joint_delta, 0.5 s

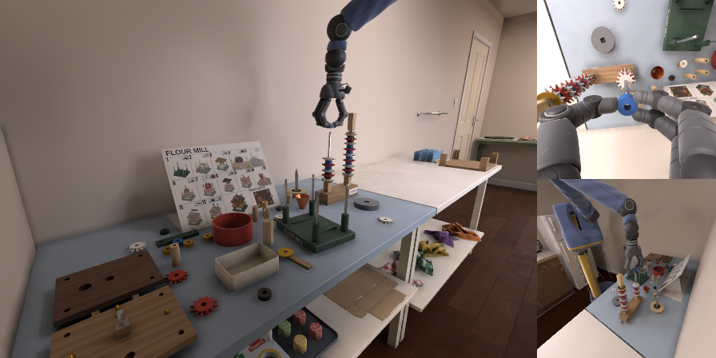R joints 40 130 -80 104 -51 21 58, 151 -944 326, 2 0 -100, 96 29 2, 19, tips 0 -22 158, 15 19 160, -15 19 160. Torso joints 797. Base. Camera 608 9 376, -19 -95 -25, -98 20 -1

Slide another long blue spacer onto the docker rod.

R510485473502521479504497t500502500i500499500m500497499 B500500500
